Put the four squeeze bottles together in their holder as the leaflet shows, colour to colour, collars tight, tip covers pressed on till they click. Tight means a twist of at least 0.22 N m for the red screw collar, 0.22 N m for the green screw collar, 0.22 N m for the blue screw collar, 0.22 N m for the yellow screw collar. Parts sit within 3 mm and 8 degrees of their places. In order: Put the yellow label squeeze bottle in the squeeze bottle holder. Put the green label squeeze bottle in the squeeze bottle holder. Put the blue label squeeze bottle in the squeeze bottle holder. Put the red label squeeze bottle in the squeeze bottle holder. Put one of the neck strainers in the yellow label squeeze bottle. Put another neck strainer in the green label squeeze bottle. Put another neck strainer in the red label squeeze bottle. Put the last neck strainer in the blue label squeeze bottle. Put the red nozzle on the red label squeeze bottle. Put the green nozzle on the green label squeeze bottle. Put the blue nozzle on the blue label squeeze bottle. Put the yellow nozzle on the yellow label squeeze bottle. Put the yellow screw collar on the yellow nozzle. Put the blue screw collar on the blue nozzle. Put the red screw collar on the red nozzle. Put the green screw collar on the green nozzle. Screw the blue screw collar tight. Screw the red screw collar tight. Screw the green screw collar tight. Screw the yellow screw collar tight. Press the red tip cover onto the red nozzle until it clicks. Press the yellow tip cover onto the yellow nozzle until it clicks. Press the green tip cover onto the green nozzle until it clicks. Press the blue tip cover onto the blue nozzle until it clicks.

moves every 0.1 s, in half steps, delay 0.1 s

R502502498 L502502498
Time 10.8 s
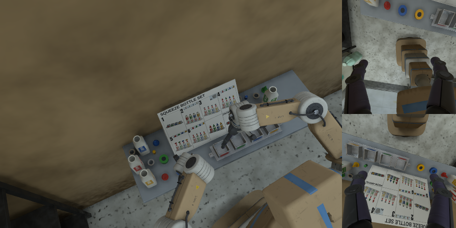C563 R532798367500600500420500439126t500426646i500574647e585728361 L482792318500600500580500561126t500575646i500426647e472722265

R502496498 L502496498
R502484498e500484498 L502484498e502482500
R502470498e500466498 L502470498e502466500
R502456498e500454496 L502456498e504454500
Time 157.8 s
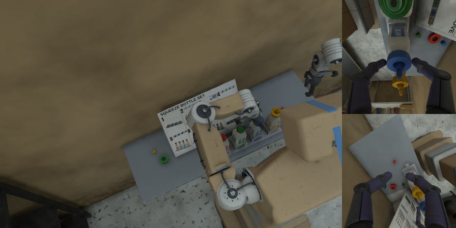C563 R619807424500600500488500401028t500478646i500522647e668720414 L563828397531594514461500592053t500535646i500466646e496743366

hold
Lt500501500
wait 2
R482516502502502502500t500489500i500512500 L498484498
R459532510501504506500t500485500i500516500 L496468498
R436548516503506510500 L485460493
R422560521507508517500t500493500 L469462485498500502500
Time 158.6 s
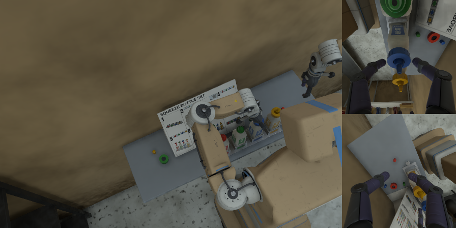C563 R615810425498600501487500401044t500469646i500530647e665722416 L563825397531594514461499592054t500536646i500465646e495741365

R412568524508512521500e456542524 L440468473495500506500e458462478
R412570524510512523500 L417476465495500510500e441460469
R412568524510512525500 L401480457495500512500
R412570524510514527500 L395482457495500512500
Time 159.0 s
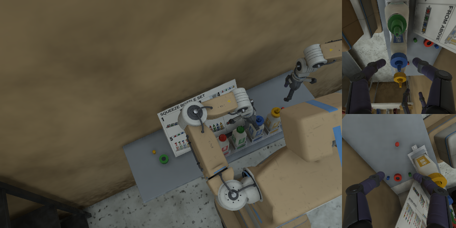C563 R597823431486599505480502402059t500462646i500537647e655731421 L551818392528595512460500592054t500536646i500465646e486734361

R412572522507514529500 L393482456493502513500
R412576520507512529500 L392484454493502515500
R416578517508512527500 L394486454493500515500
R418578515508512525500 L393486456493500515500
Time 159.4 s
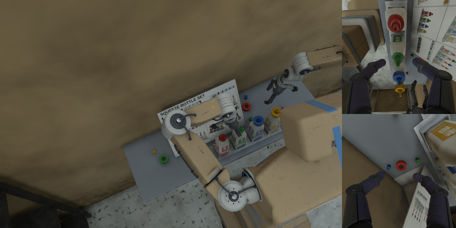C563 R578838436469594512471502404059t500462646i500537647e647745424 L529814384519598509461499592054t500536646i500465646e473729351

R427574512506510523500 L393486458493500515500e457474444
R437570510504508518500 L391486456493500515500e459474440
R459556506505504514500 L393486456493500513500
R476542502503502510500 L393486456493500513500e465478437
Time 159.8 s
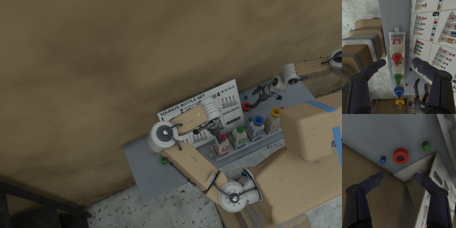C563 R563853439457589517464500407059t500462646i500537647e639760422 L507811375510599505460499592054t500536646i500465646e462724339

R492524499 L403488459493500511500e475474442
L417488467495500510500e481480448
L434490474497500508500
L456494480497500506500
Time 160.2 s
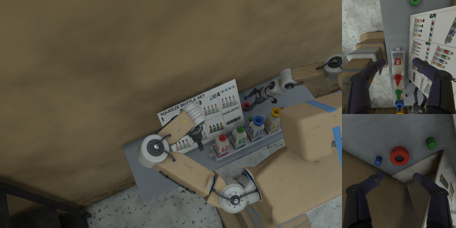C563 R560858439454587518463500407059t500462646i500537647e637766421 L485807366502600501460500592054t500536646i500465646e455720323

L479498488
L492500495
hold
hold
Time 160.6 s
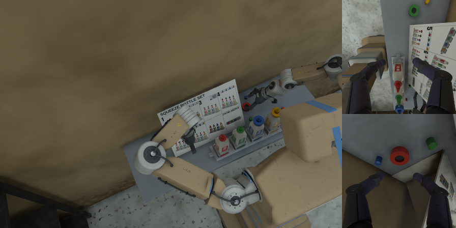C563 R560858439453587518463500407059t500462646i500537647e637766421 L480807364500600500460500592054t500536646i500465646e454720321

L502502498
hold
L504502498
L504502500
hold
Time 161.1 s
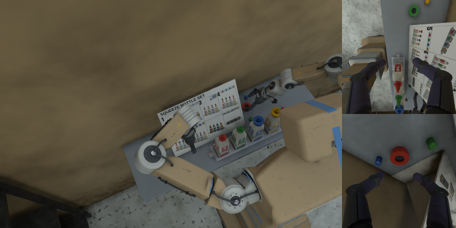C563 R560858439453587518463500407059t500462646i500537647e637766421 L481807364500600500460500592054t500536646i500465646e454720322

hold
hold
R500514498
R500528498
R502542498
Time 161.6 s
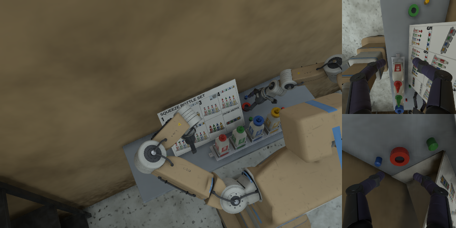C563 R559860439454587518463500407059t500462646i500537647e637766421 L481807365500600500460500592054t500536646i500465646e454720322

R502548498e485526491
R500548498
R500542498
R502532498
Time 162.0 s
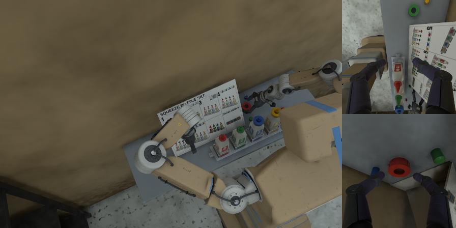C563 R559871439454587518463500407059t500462646i500537647e634773418 L481807365500600500460500592054t500536646i500465646e454720322

R502518500
R502510498
hold
hold
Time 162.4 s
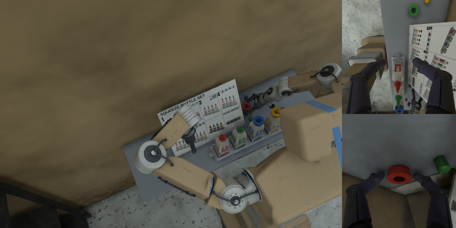C563 R560873439453587518463500407059t500462646i500537647e633775417 L481807365500600500460500592054t500536646i500465646e454720322

hold
Rt500505500i500495500
hold
Rt500505500i500495500
Rt500505500i500495500
Rt500505500i500495500
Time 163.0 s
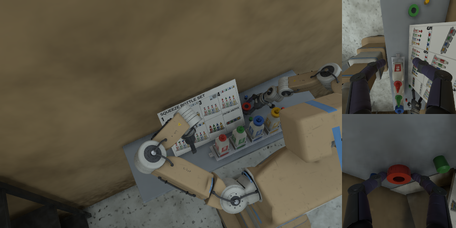C563 R560873439453587518463500407050t500467646i500533647e633775417 L481807365500600500460500592054t500536646i500465646e454720322

Rt500505500i500494500
Rt500504499i500493499
Rt500513496i500480494
Rt500521493i500468488
Rt500523492i500465487
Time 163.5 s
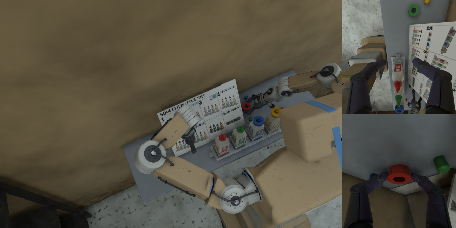C563 R560873439453587518463500407043t500471646i500530647e633775418 L481807365500600500460500592054t500536646i500465646e454720322

Rt500524492i500465487
hold
Ri500466487
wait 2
R502480498
R502456496500496500500
R503432488500490500500
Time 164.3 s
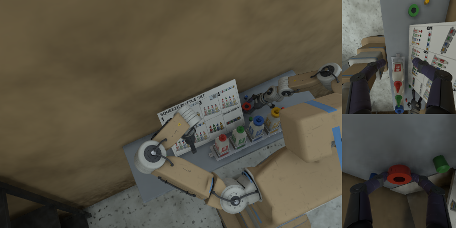C563 R560872439453587518463500407042t500471646i500529646e634774418 L481807365500600500460500592054t500536646i500465646e454720322

R502416478500486500500
R503404468500482500500e522424520
R498402460500478500500
R488402453500476500500
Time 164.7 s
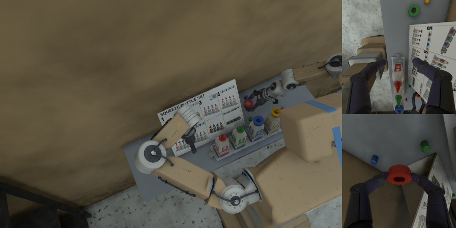C563 R560855435452586515471500404042t500471646i500529646e639762422 L481807365500600500460500592054t500536646i500465646e454720322

R477406448498474500500
R465414447498472498500
R451420441498470498500
R442430435500470500500
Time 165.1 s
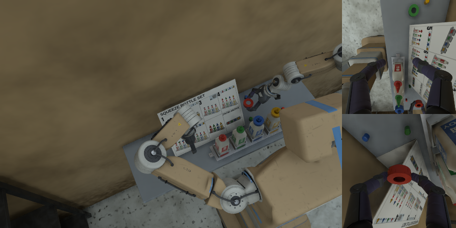C563 R554833424450587505491501400042t500471646i500529646e637746423 L481807365500600500460500592054t500536646i500465646e454720322

R436440432500472500500e439454487
R434448430500472500500
R432452426498472500500
R435458420498472500500
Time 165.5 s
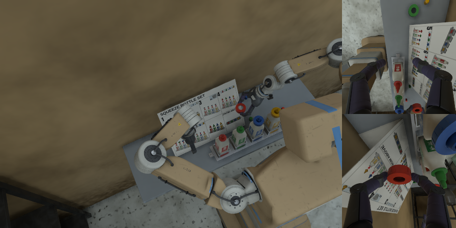C563 R543822411450587496509501400042t500471646i500529646e628740421 L481807365500600500460500592054t500536646i500465646e454720322

R437462416500474500500
R440466412500476500500
R443474413500478502500
R453486420500482502500
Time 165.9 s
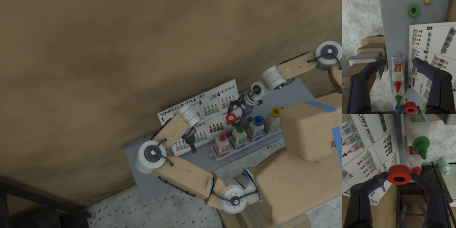C563 R529814394452587486528500404042t500471646i500529646e613735415 L481807365500600500460500592054t500536646i500465646e454720322

R460496430500486500500
R474508454500490500500
R484516473500494502500e479504486
R495514488
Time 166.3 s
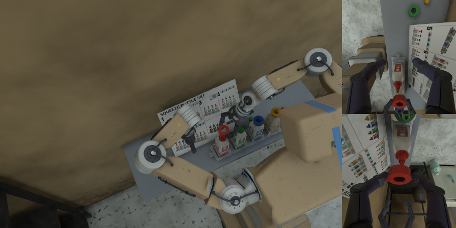C563 R520812380454587481538500407042t500471646i500529646e603735408 L480807365500600500460500592054t500536646i500465646e454720322

R500506496
hold
hold
hold
hold
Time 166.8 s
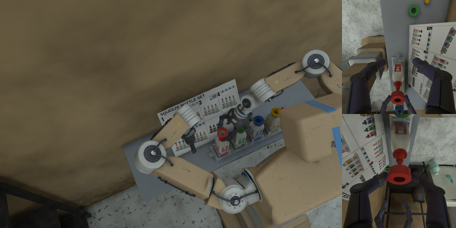C563 R519814378454586481539500408042t500471646i500529646e601735408 L481807365500600500460500592054t500536646i500465646e454720322

R504502498
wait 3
R504508500500500498500
R506520501
R504540498502500498500
R504554498
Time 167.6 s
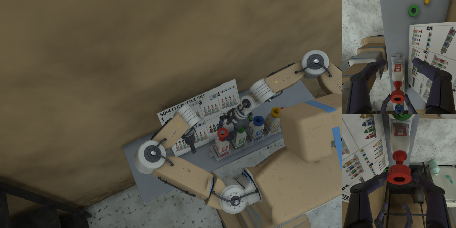C563 R520816379454587481539500408042t500471646i500529646e601736408 L481807365500600500460500592054t500536646i500465646e454720322

R502556498
R502544500
R502532500
R504520498t500518494i500474491
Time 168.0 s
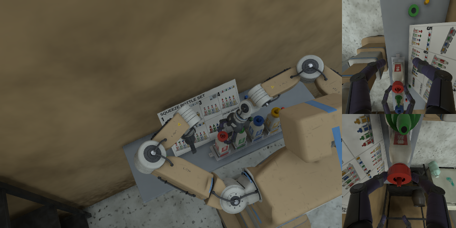C563 R520826379455587481539500408042t500471646i500529646e600743407 L481807365500600500460500592054t500536646i500465646e454720322

R502510498t500506498i500491498
Rt500499500i500501500
Rt500497500i500503500
Rt500495500i500505500
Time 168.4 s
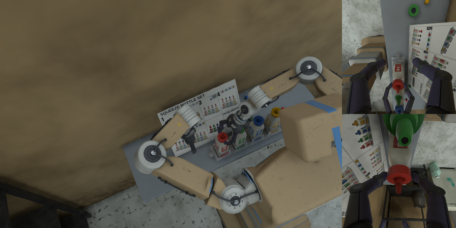C563 R520828379455587481539500408044t500470646i500531646e599745407 L481807365500600500460500592054t500536646i500465646e454720322

Rt500494500i500505500
hold
Rt500498500i500502500
hold
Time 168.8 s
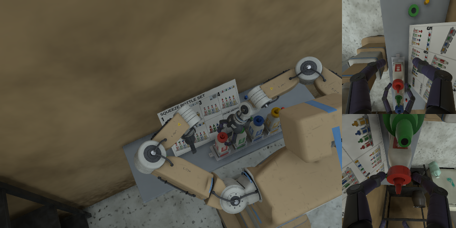C563 R520829379455587481539500408056t500464646i500536646e599745407 L481807365500600500460500592054t500536646i500465646e454720322

hold
R502486498 L488518499500502502500t500502500i500498500
R506470501 L470540501500504502500
R516462505500500498500 L453560504500508500500
R531464513500500496500 L439576505500510500500
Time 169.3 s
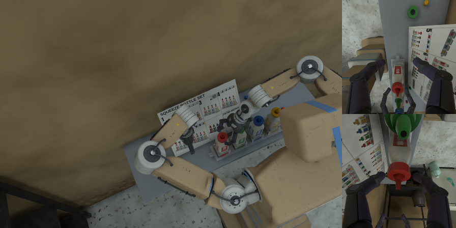C563 R520824379455587481539500408056t500463646i500536646e601741408 L476812365500600500462500593057t500538646i500464646e452725322

R556470521503500494500 L433582504502512500500
R581478533505500490500e556460529 L431584504502514502500
R595482541505498488500e564458528 L431584506502516502500e486556499
R601486543505498486500e568462526 L431586506502516502500e488566499
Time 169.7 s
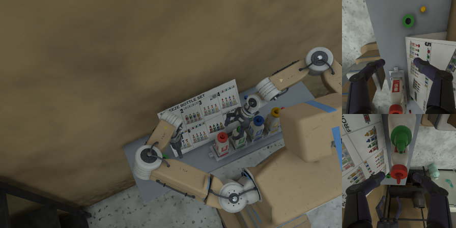C563 R531819383458589483538501408056t500463646i500536646e608736412 L464827366501600499470501595058t500538646i500463646e450733322

R605486543505500484500e570464522 L429588506502514500500e494564503
R604486545506500482500e571464518 L431588506502514502500
R602488545506500482500e565466512 L441580507502512502500
R602488545506500482500e566466508 L453572506502510502500e507552517
